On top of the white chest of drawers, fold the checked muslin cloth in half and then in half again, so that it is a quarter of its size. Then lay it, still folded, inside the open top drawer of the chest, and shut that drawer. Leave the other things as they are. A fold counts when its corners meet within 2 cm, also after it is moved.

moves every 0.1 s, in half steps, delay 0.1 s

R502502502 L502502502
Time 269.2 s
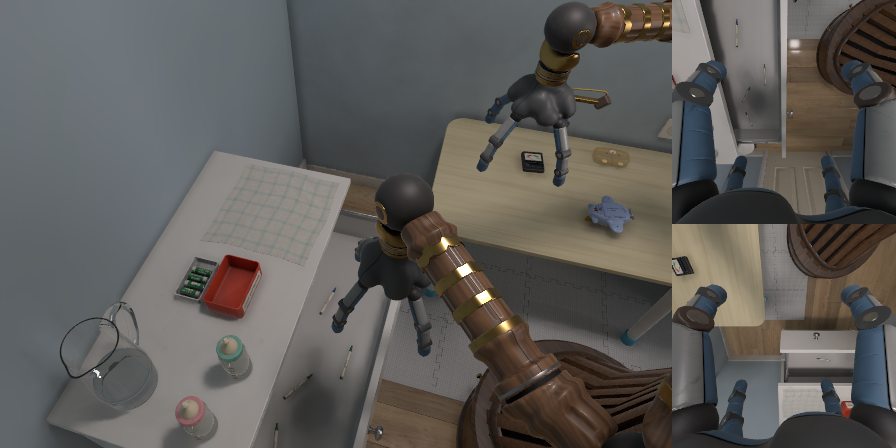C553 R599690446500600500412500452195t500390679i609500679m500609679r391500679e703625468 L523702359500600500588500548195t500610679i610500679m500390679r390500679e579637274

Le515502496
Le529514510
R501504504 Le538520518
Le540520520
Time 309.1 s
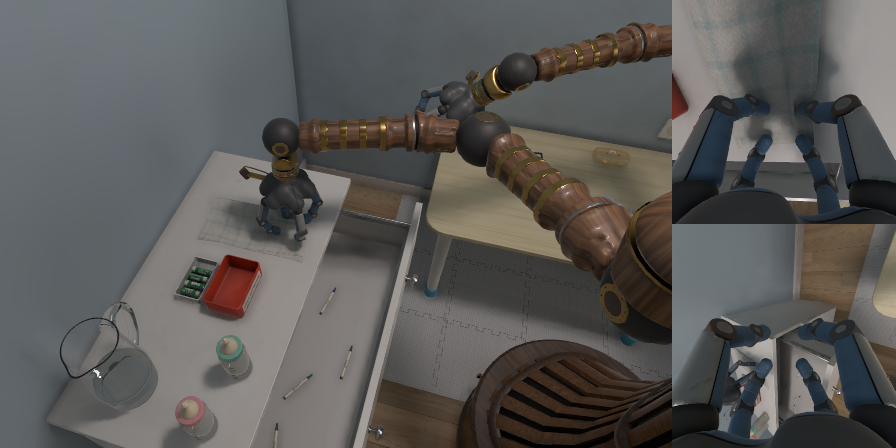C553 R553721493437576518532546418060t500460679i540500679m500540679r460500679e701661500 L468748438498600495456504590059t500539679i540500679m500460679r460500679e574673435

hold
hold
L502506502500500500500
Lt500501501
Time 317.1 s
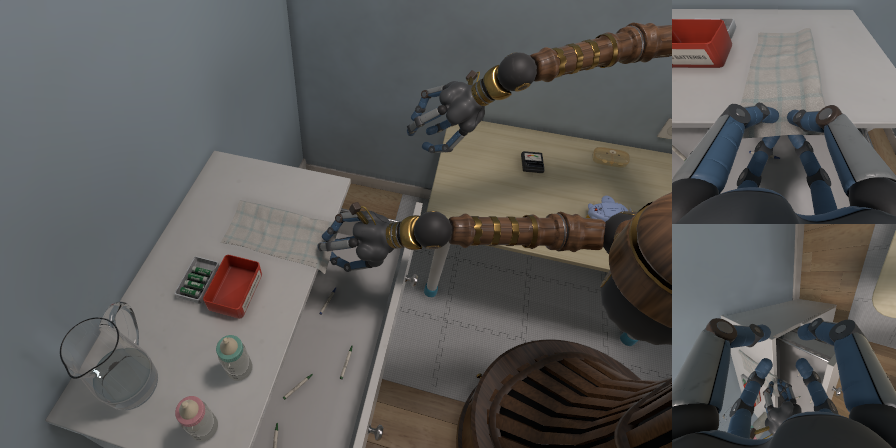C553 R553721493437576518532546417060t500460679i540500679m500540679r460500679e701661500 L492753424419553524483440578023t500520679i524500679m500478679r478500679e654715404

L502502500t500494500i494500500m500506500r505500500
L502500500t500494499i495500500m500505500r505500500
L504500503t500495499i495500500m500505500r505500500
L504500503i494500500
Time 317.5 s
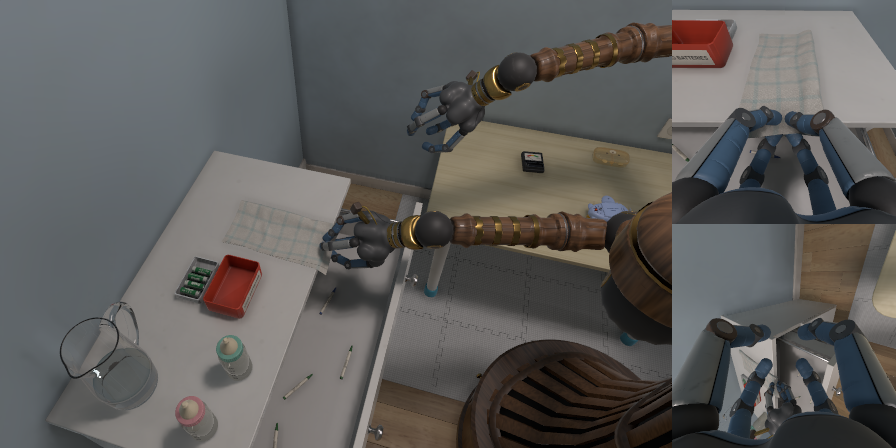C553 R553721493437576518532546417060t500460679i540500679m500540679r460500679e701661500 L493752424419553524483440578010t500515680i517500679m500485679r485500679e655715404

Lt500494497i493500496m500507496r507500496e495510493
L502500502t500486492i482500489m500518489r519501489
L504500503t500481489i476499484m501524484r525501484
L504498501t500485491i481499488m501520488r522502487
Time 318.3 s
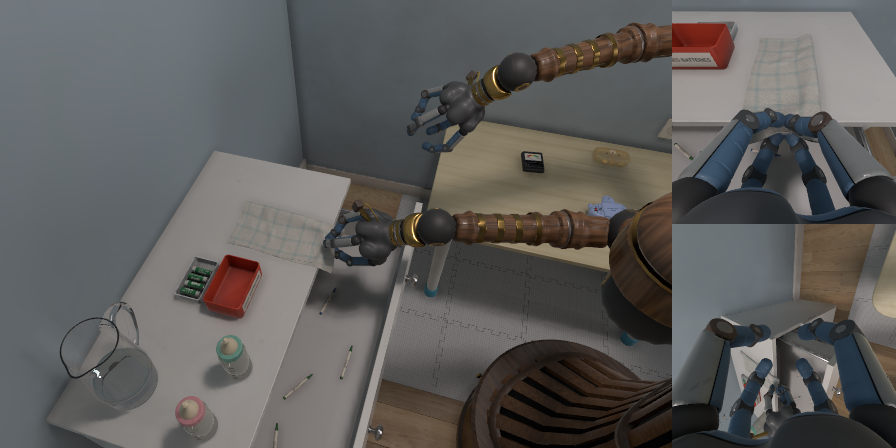C553 R553721493437576518532546417060t500460679i540500679m500540679r460500679e701661500 L494750424419554523483440578001t500511678i512503677m499490677r487498679e656714404

L512450498493500477500t500490494r515502491e469448560
L521454495493500477500i488498493m501512493
L529458492493500477500t500491495r514502492
L536460491493498477500i489497494m501511494
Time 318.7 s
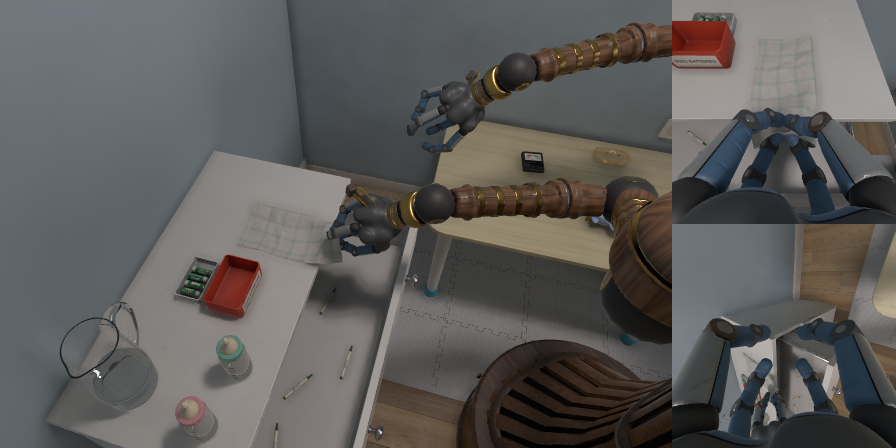C553 R553721493437576518532546417060t500460679i540500679m500540679r460500679e701661500 L498739423430568521473448581001t500511678i512503677m499490677r487498679e652702416

L539460494493498477500
L539462494491500478500
L540462492491500478500t500492495i490498494m501510494r513502493
L535464493493500479500
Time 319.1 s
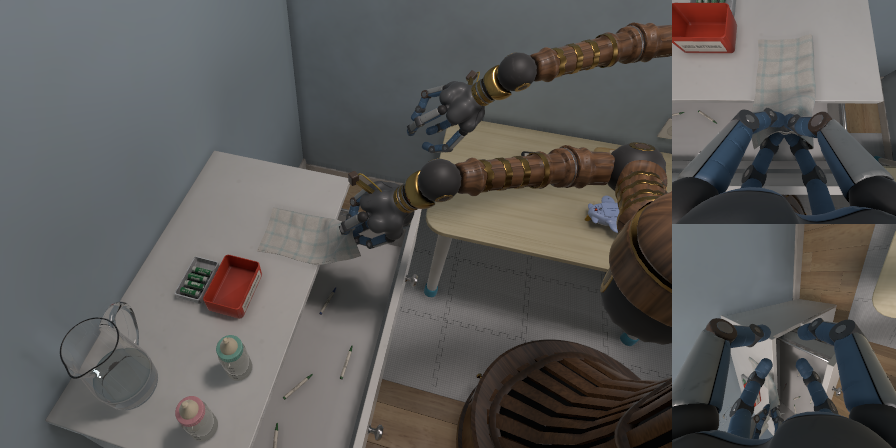C553 R553721493437576518532546417060t500460679i540500679m500540679r460500679e701661500 L507730420442580516465458584002t500511679i513502678m499490677r487498679e651686425

L521480497496500485500
L506496501
Lt500491495i489497494m501511494r514502492
Li489497493
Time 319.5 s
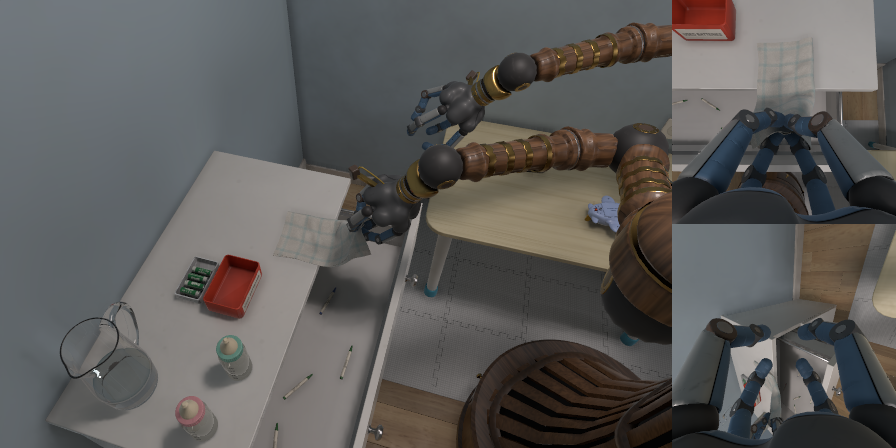C553 R553721493437576518532546417060t500460679i540500679m500540679r460500679e701661500 L511726419449585515462463584002t500511678i513503678m499490677r486498679e649677430

L502502502m501512493
hold
hold
L489500508497500493500r515502492
L474498512496500485500i488497493
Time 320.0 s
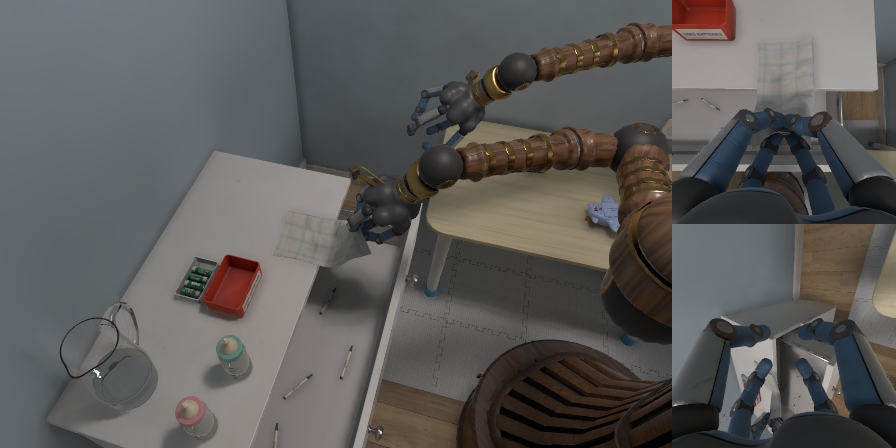C553 R553721493437576518532546417060t500460679i540500679m500540679r460500679e701661500 L511726419449585515462463584002t500511678i513503677m499490677r486498679e649677430

L459496516494498475500
L447494518491498468500
L438494521491500466500
L436500521491500466500r514502492
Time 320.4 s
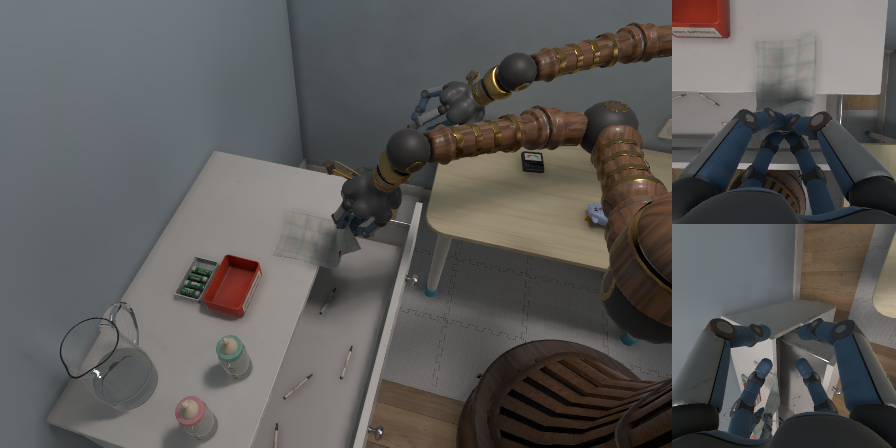C553 R553721493437576518532546417060t500460679i540500679m500540679r460500679e701661500 L504725421462592511456472585002t500511679i513502678m499490677r487498679e630668438

L432508520491498466500i489498494m501511494
L430516522491498466500
L430524524491498466500
L432528522493498467500
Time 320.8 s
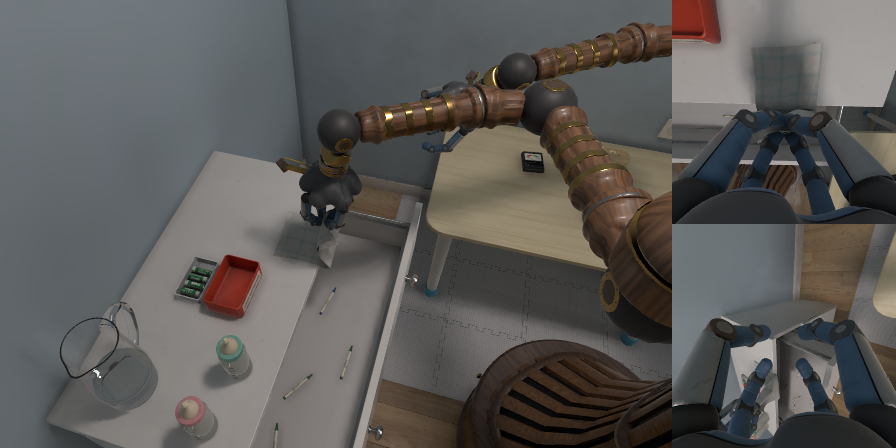C553 R553721493437576518532546418060t500460679i540500679m500540679r460500679e701661500 L488727425491600502450493586002t500511679i513502678m499490677r487498679e599659442

L438534521493498467500r513502492
L445538518493498467500m501510494
L453542517494498469500r513502493
L457542516496498471500
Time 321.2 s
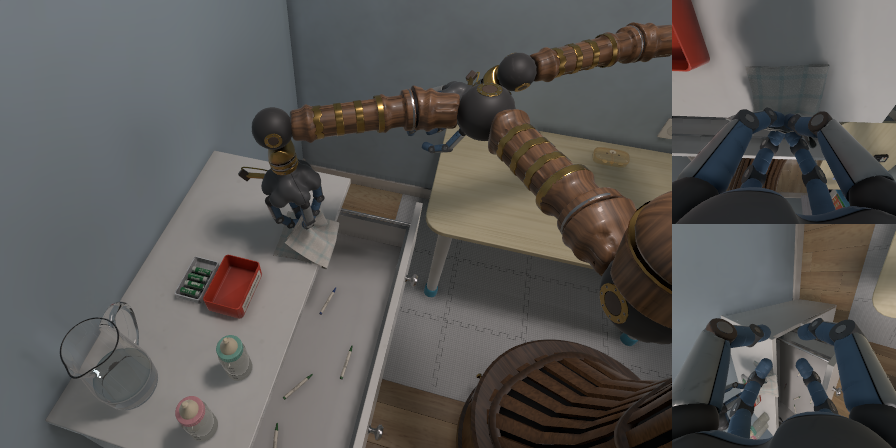C553 R553721493437576518532546418060t500460679i540500679m500540679r460500679e701661500 L477733429514599496449511585002t500511679i513502678m499490677r487498679e568658436

L465544515496498473500m501511494
L472544512496498475500r514502492
L478540511497498479500
L482538510499498482500
